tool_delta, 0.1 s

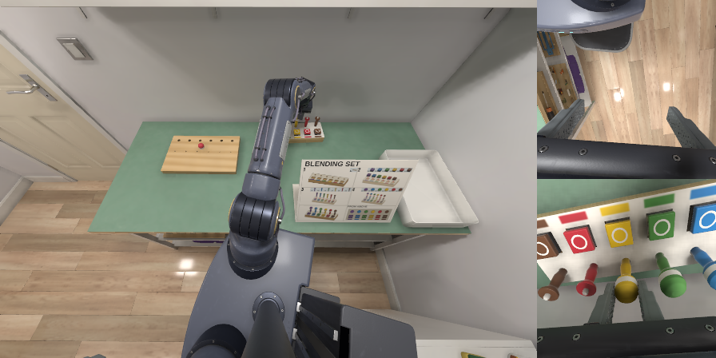R 158 675 784, 2 95 32, -100 1 3, 29. L -351 479 -190, 0 100 0, -26 0 -97, 110. Base. Head -75 60. Camera 1588, 0 87 50, 100 0 0

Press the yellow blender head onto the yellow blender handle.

R501500501500501501514 L500500500500500500500
